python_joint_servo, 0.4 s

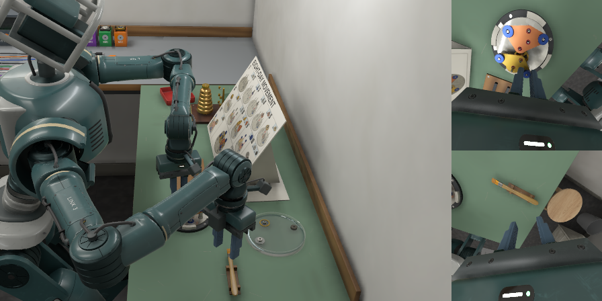R joints 96 75 -85 110 -85 100 1, 400 -369 141, 0 0 -100, 56 -83 0, 40. L joints 92 5 -96 104 90 -84 -163, 332 -63 56, 0 0 -100, -99 -14 0, 14. Torso joints 332. Base. Camera 202 -1179 935, 18 82 -55, 98 -19 5
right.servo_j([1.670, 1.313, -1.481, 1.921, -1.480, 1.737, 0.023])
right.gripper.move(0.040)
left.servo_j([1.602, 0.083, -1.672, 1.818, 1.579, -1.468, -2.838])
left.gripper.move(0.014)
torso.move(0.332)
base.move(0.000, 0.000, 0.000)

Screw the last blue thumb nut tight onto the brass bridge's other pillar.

right.servo_j([1.671, 1.313, -1.480, 1.920, -1.479, 1.739, 0.023])
left.servo_j([1.607, 0.083, -1.676, 1.819, 1.582, -1.463, -2.714])
left.gripper.move(0.024)
